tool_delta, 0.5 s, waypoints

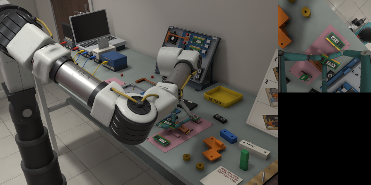R 74 665 951, 0 100 0, -77 0 64, 27, tips 0 -18 166, 19 9 167, -18 9 167. Base. Camera 680, -4 46 89, 100 8 0

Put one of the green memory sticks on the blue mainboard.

R457563491502497398485t500502499i495498498m505499498 B500500500
